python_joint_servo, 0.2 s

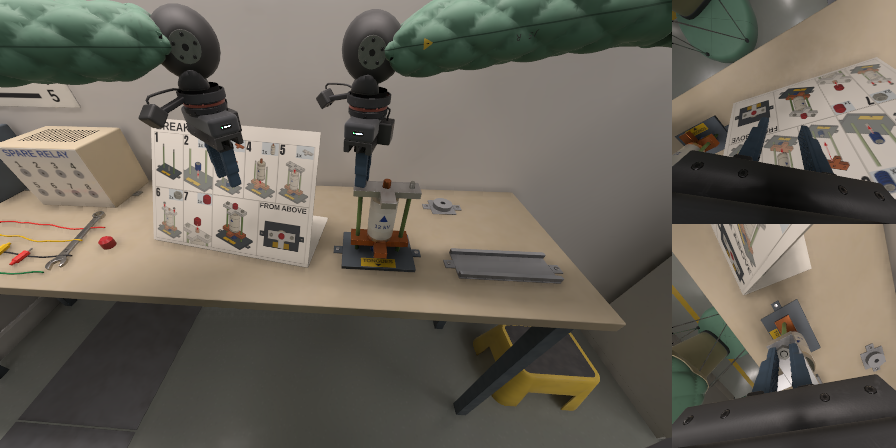R joints 127 42 -108 125 -64 81 12, 572 -99 208, 0 0 -100, 91 -42 0, 16. L joints 122 49 -103 124 113 -88 23, 597 164 213, 0 0 -100, 76 65 0, 42. Torso joints 486. Camera 146 -7 454, 76 -7 -64, -9 -100 0
right.servo_j([2.212, 0.728, -1.889, 2.187, -1.119, 1.410, 0.207])
right.gripper.move(0.016)
left.servo_j([2.124, 0.858, -1.803, 2.161, 1.967, -1.533, 0.398])
left.gripper.move(0.042)
torso.move(0.486)

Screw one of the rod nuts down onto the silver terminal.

right.servo_j([2.275, 0.709, -1.958, 2.188, -1.090, 1.364, 0.665])
right.gripper.move(0.000)
left.servo_j([2.125, 0.858, -1.802, 2.160, 1.969, -1.535, 0.397])
torso.move(0.484)
